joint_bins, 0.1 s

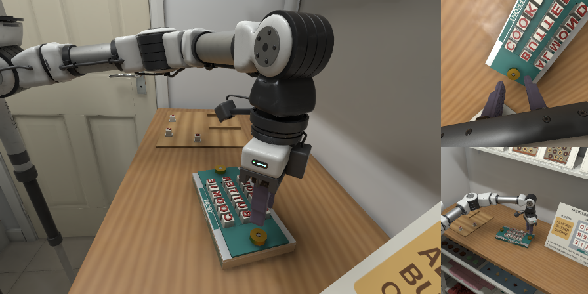R joints 5 99 88 70 82 94 147, 714 -406 95, 0 0 -100, 68 73 0, 34. Torso joints 627. Base. Camera 571 -640 329, 26 85 -45, 96 -26 5

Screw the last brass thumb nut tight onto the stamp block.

121 132 124 133 125 131 129 171 128 128 128 128
